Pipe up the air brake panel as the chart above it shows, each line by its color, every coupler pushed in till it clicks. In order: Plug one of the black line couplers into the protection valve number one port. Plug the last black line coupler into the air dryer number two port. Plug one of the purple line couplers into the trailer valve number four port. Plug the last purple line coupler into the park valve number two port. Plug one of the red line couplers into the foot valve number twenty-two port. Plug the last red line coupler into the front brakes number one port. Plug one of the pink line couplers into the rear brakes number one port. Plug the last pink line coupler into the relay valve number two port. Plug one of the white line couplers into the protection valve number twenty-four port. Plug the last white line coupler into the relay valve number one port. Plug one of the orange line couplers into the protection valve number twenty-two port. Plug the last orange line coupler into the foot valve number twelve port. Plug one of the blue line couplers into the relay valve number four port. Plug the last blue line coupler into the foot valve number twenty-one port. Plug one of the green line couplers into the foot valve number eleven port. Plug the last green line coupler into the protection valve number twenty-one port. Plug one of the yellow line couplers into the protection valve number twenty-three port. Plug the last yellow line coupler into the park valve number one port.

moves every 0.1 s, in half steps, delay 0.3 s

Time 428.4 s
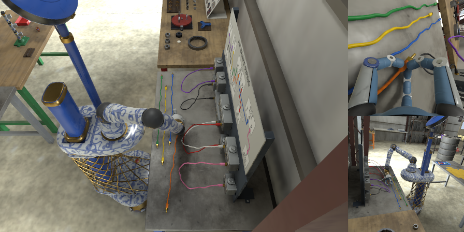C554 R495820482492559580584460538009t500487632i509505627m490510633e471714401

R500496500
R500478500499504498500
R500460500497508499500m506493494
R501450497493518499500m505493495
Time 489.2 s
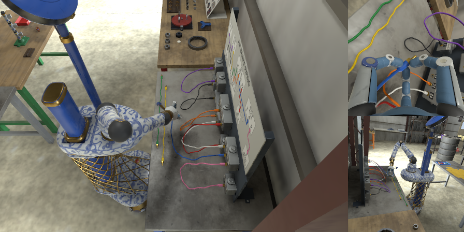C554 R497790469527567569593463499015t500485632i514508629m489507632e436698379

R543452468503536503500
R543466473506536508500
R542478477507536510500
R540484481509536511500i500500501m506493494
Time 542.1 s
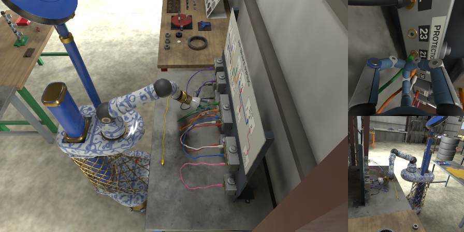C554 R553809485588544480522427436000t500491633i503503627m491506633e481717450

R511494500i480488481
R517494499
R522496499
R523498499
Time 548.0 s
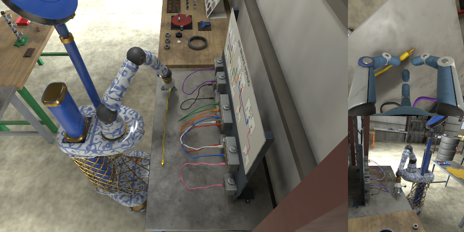C554 R487817546506592538592480533027t500479632i518511633m481510632e449695486

R501532513
R500524509502498499500t500502500i497498500m502499500
R499516503t500504501i500499500m504498501
R501518502
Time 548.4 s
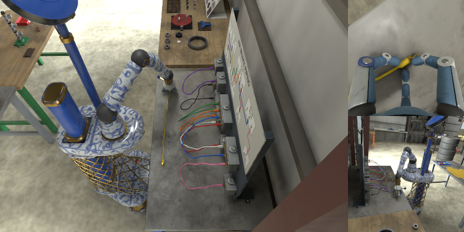C554 R486824549502592538590481540027t500479632i518511633m481510632e453702488

R501518502t500502502m502498502
R501518502t500497502i500500501
Rt500499500i496498498m501498499
Ri495497498m501498499
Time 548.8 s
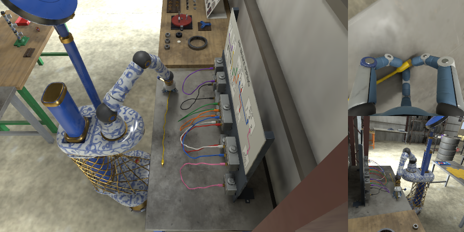C554 R486825549503592539589480540020t500484631i518511632m487509631e454703488

Rt500500501
hold
R500514500
R498512501502500499500
R497510499515498500500
R497510499528498499500
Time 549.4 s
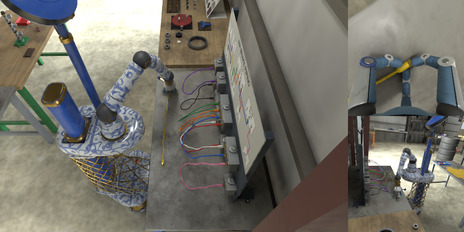C554 R487826549502592539589481540019t500483630i518511631m488508630e454703488

R497508497534500498500
R497506499539500498500
R501502502540500498500
R502500506542500497500t500498502i496498498m501495499
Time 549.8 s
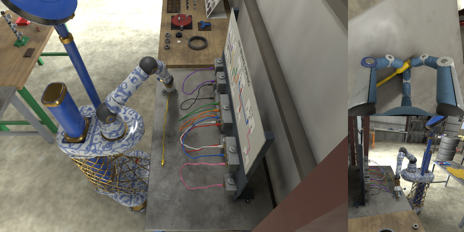C554 R486825549503585553589474537016t500486629i516509631m488510630e469707471

R502498506542500497500t500501501i494497497m504495498
R503496503540500498500
R503486503528502499500t500503500i494496497m506495497
R503476501t500505498i493496496m507495496
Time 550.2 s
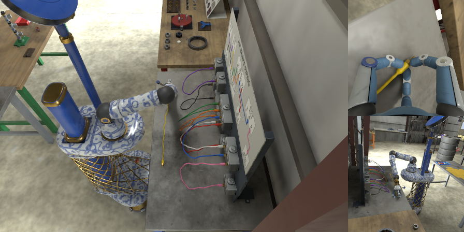C554 R486824549504568573589464529015t500486630i515509631m488509630e487732439

R500482500i496498499m506494496
R500492500t500504498i500500501m505495496
hold
R498500501502500499500i500499500
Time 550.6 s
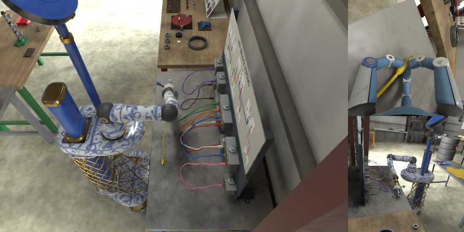C554 R487820550505559580589460524010t500486631i509505628m489509632e487742429

hold
hold
R501480497
R503456492497502499500i501500501m504495497
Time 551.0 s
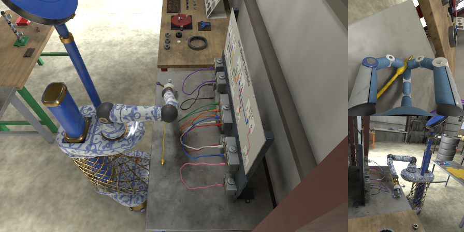C554 R486820550505559581588460524010t500486631i509505629m489509632e488743429

R508434483494508501500
R514420472492516501500i501501501
R520410461489522500500
R525412452487528501500t500505497i500500501m505494496e449374487
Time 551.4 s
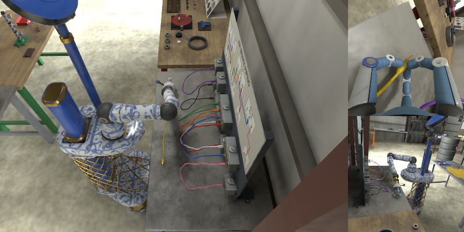C554 R488810547509561579589460521010t500486631i509505629m489509632e486732428

R529430442490532502500i500499500m505493495e451406473
R533454431494536502500t500505496i499499500m506493495
R538474427498538501500
R540486426498538501500m505493495
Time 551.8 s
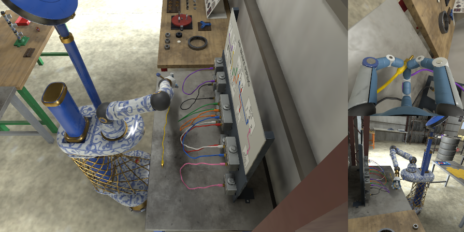C554 R493794538522566572592462507010t500486631i509505629m489509632e477709424

R538490427500538500500
R535492430501538502500e485502456
R526500445501538506500e494506472
R517508464502536510500e502508490
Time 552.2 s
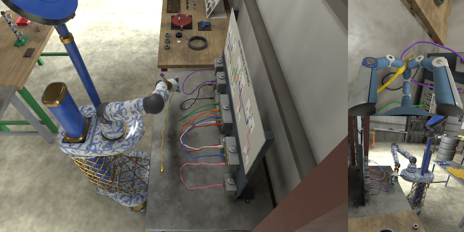C554 R501790521540567563591463481010t500486631i509505629m490508632e471705413

R511512476504536514500e506512499
R510512478505536515500t500505497i501501502m504494496e509512505
R509512481505534515500t500504497i502501502m503494496e509512507
R507512482504534514500i503501502e509512507
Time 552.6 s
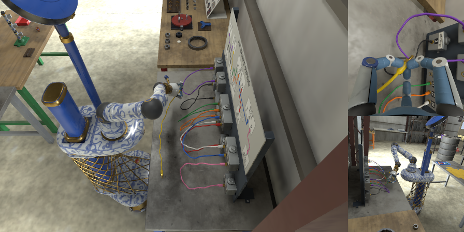C554 R506791511551569551585470456010t500486631i509505629m489508632e471707409

R507512482506536513500
R507512482506536513500i501500501m503495497
R509512481506536513500
R509512481507534512500
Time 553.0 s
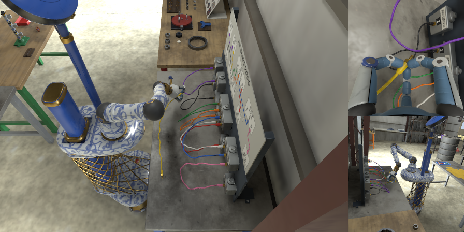C554 R507794507555573541573481434011t500485631i511506630m489508632e473710410

R509512481507534512500e511518504
R507512482507536512500e511520506
R507512482507536512500e511518506
R516512482508534509500
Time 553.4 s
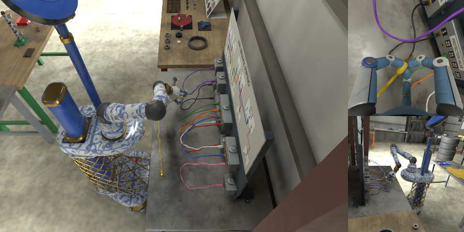C554 R510797502558576529552493415012t500486631i511506630m489508632e475713411

R551512487508522499500i499500500
R585514494508510488500e511534495
R601516497507504482500e514542492
R603516497506502480500t500505497i498499499m504494496e514542496
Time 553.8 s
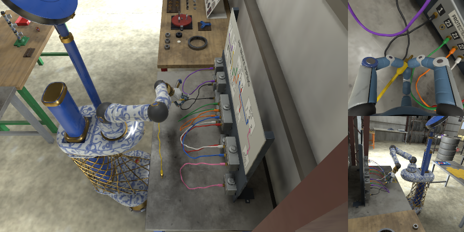C554 R515800499560577522535500406012t500486631i511506630m489508632e477717411

R593516499506500484500t500505496i497499498m505494495e512538497
R582518499504498489500t500506496e511536500
R572520499501498493500e511532504
R561520500
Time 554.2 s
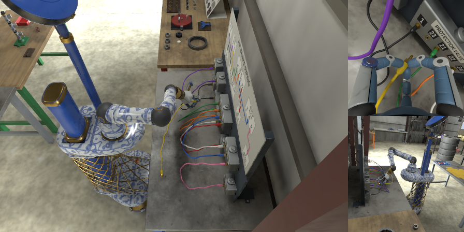C554 R539804498569568524532500405011t500486631i511506630m489508632e480725410

R550518500i498499500
R537514499
R520508500
Rt500504499i497499499m506494496
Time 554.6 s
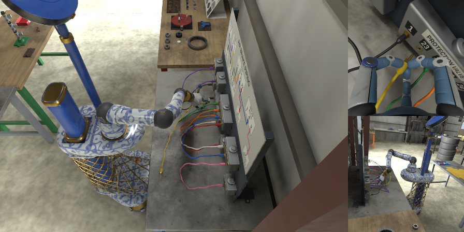C554 R550807497570567524533500405011t500486631i511506629m489509632e482731412

Ri499499500m505495497
hold
Ri499499500
Rm505494496
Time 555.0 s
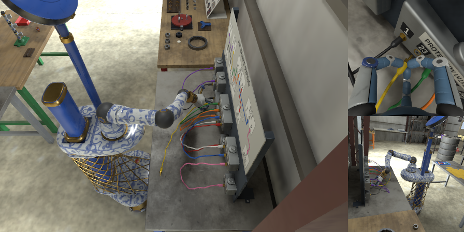C554 R553808497571566524533500406010t500486632i510505630m489509633e483732413

R504498500502502499500
R510496498501508497500
R512496497499512498500
R513496499499512498500
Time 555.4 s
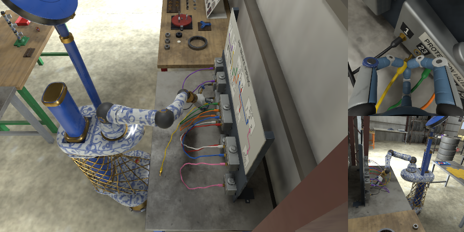C554 R553808497571566524532500405010t500486632i510505630m490509633e483732413

R511498500500510500500
R508504499t500505497i498499499m506494495
R506506498
R506508498
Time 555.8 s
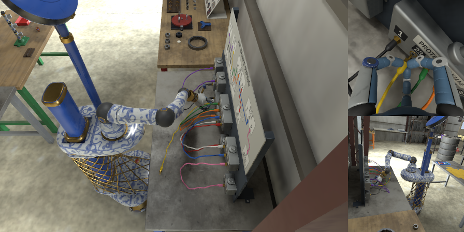C554 R556808497573566518524500403010t500486632i510505630m490509633e484732416

R508506499
R509500500i497499499
R509498500499498498500t500506497i497499499m507493494
R506496499500498496500t500507497i496498499m508493494
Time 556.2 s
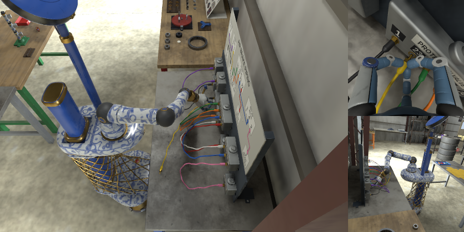C554 R557809496573566518524500403010t500486632i510505629m490509633e484733416

R506496499499500492500
R506496499500500489500t500507496
R504496500500500489500i497499499
R504498498
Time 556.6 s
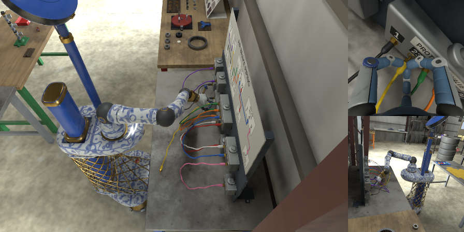C554 R557808496575564518524498403009t500486633i508504629m489508633e484733417

hold
hold
R506500498499502492500t500510494i494497496m513490490
R506500499498506486500t500511493i493496495m514490489e505520507
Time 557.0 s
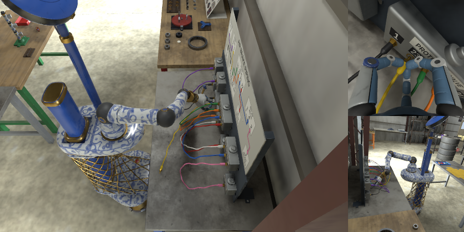C554 R558808496578560517524497403008t500486633i507504629m489508633e484734416

R508498499498506481500m515489488
R510498498500506480500t500512492
R510498498499506483500
R509500500498506486500
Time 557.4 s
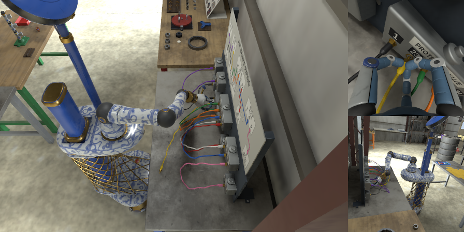C554 R558808496583554514520494402007t500486633i505503627m489509633e485737418

R506498499
hold
R506498498501500497500
hold
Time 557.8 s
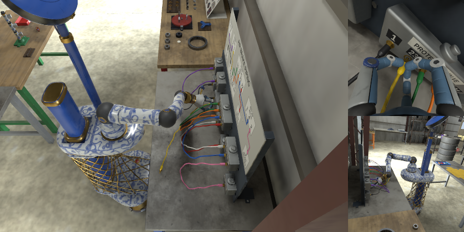C554 R559807496588547510516492402007t500486633i505503627m490509634e486740420

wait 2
R502500499t500512492
R496502500501498497500t500507495i499499500m509492492
R485504500t500500498i506504504m500497497
R477506501499496498500t500495499i511506505m494500498
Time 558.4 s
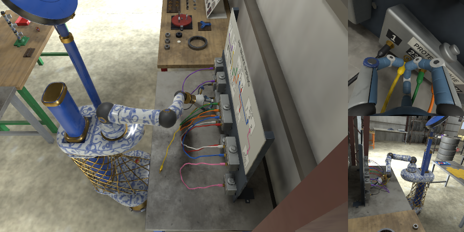C554 R559807496588546511516492402007t500486633i505503627m490509634e486740420

R472508501i511507505m493501499
R477508501500498500500t500496500i507504503m493500500
R487504501
Rm499500500
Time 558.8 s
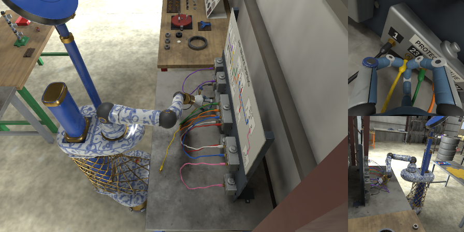C554 R555809496589545513518492402018t500482632i514508632m486509632e486741419

Rt500501500
Rt500504500i497498499m502499500
Rt500505500i495497499m504498500
Rt500505500i495497500
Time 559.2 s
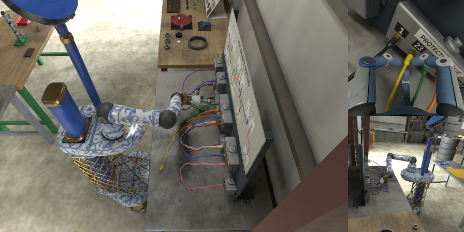C554 R553809496589545513518492402023t500480632i517510633m483509632e486741419

Rt500504500i496498500m504498500
Rt500504500i501500500m504498500
Rt500504500m504498500
Rt500504500i501501500m504498500
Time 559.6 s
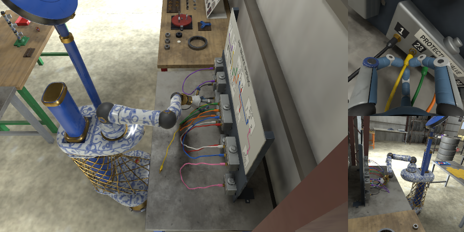C554 R553809496589545513518492402012t500487632i513507633m487507632e486741419

Rt500504500m504498500
Rt500499500m505497500
Rt500501499i499499499m502499499
Rt500506496i493496495m508496494
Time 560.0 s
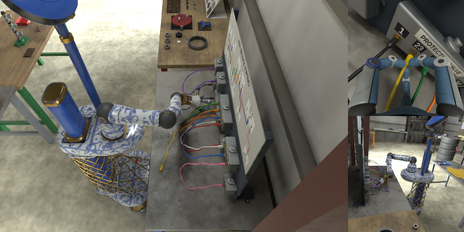C554 R553809496588545513518492402009t500490633i514508633m490506633e486741419

Rt500508496i492495495m508496494
Rt500505497i496497498m505497496
hold
hold
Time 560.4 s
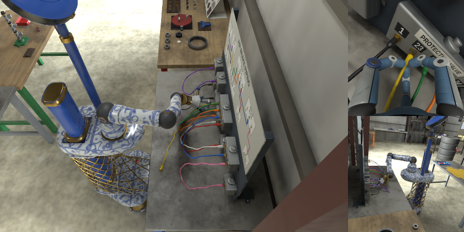C554 R553809496589545513518492402007t500490633i512507631m491506633e486741419

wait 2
R504500498
R506498499
R508496499
R511494500
R514496498e499508494
R519498498e499508494
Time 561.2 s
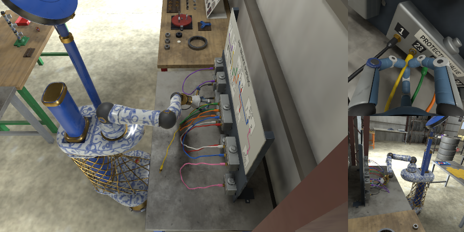C554 R553809496588545513519492402007t500490633i512507631m490506633e486741419

R521500498e500502500
R523500499499500498500t500506497i496497498m507496496
R527500497
R524500496t500507496i495496497m509495495
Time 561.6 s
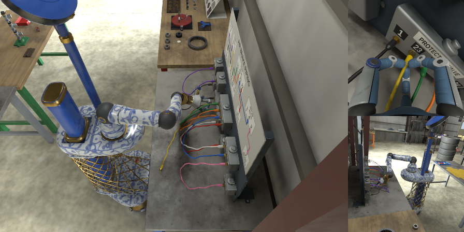C554 R554808497588545513519492402008t500490632i511507631m490506632e485741418

hold
R521502498t500508496i494496497m511494494
R510502498t500509495i493496496
R501502497t500510495i492495496m512494493
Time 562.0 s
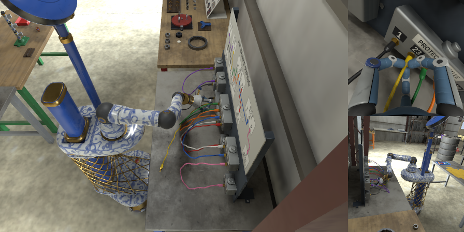C554 R555808497588545514519492402008t500489632i511506630m489506632e485741418

R500502496
R501502497t500511493i491494494m513493491
hold
Rt500511492i489494492m514492489
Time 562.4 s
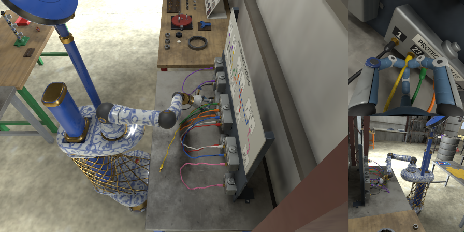C554 R555808497589544513519491402007t500490633i511506631m489505632e486741418

hold
Rt500506495i493496495m509495493
Rt500496498i501501499m500501498
Rt500490500i507504501m493505500
Rt500489501i508505502m492506501
Rt500492500m492505501
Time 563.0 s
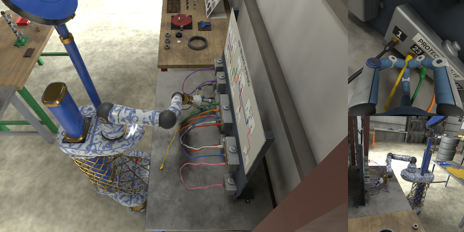C554 R555808496589544513519491402007t500489633i511506631m489505632e486741418

Rt500497500m495503501
hold
R497498499m498501500
R483490496t500501500
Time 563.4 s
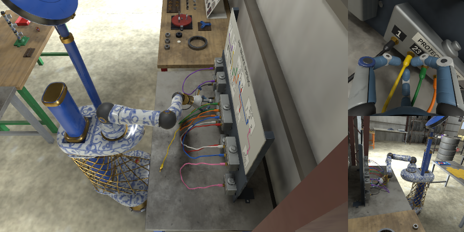C554 R555808496589544513519491402027t500478633i518510632m482511632e486741418

R469480494501500502500
R455476496501496508500m500500501
R445476500502490519500m501500500
R436478504499484533500e480446463
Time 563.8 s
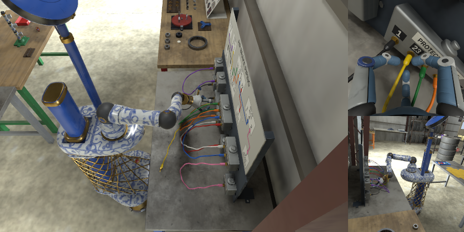C554 R552806496588545513519492402028t500479633i519511632m480512633e485739417

R423482508498482545500m502499500
R407484508496486541500
R398484505495492533500m501499500
R394484498492500527500e484452503
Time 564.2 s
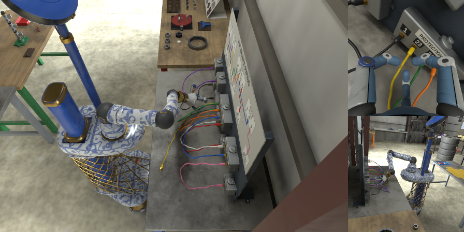C554 R540803496578559520528496404028t500479633i519511632m480512633e481728411

R399478487491506526500e483456505
R420466463488520527500e475446498
R445454434487534530500e465440489
R462450418488544532500e461446476
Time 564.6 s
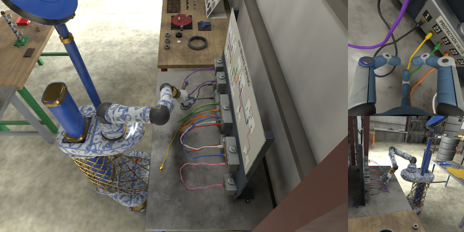C554 R515799497561577520531500405027t500479633i519511632m481511633e477717410

R468450411491546530500e457456466
R470462406493548529500e457468457
R470476402496550526500e458478453
R471494399499552522500e459488450
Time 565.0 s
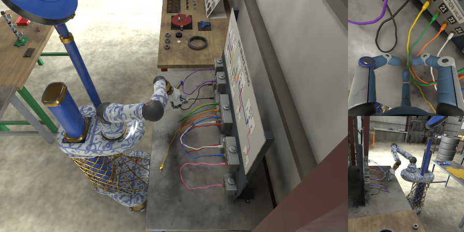C554 R506790483548588501507497400027t500479633i519511632m481511633e468706405

R471508397499552518500e460494448
R469522398499552513500e460500448
R469530400500550511500e458504449
R470534402500548511500e454506450
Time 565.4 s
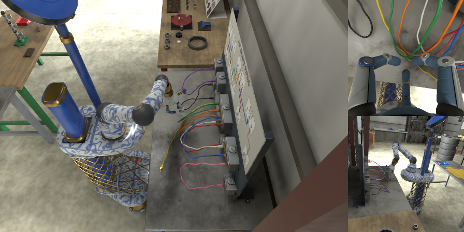C554 R498787461530594486472495404027t500479633i519511632m481511633e458702393

R470534402501548508500e452508451
R468534402500548504500e450508454
R468534402498548505500e452506460
R471536404495548504500e458508468
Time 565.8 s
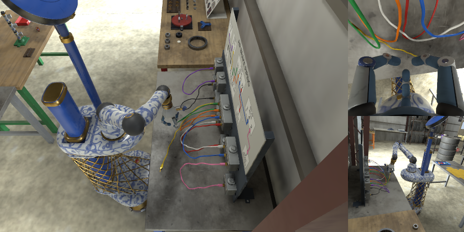C554 R491794440516597479440493420027t500479633i519511632m481511633e448704382

R472538405490548502500e465506474
R470540406486546504500e475506483
R471540408485544505500e485508487
R475540417485540505500e494516487
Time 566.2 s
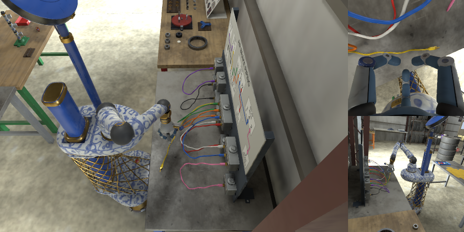C554 R483803416503596473414489451027t500479633i519511632m481511633e438706374

R479542433487534506500e504522489
R489540459491520504500e512522493
R497536484494508502500e520524496
R499522498
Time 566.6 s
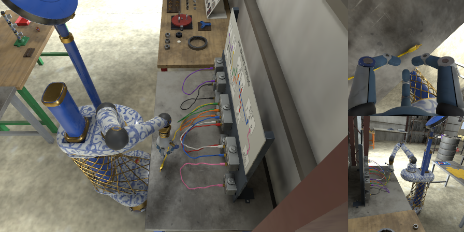C554 R477810399491593465404483477027t500479633i519511632m481511633e435709371

hold
hold
hold
hold
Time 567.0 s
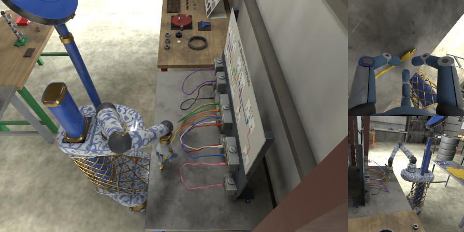C554 R476817396487592463403480484027t500479633i519511632m481511633e438712370

hold
R495512493500494500500
R493526488500488500500
R489536485500486500500
R489538485500486500500
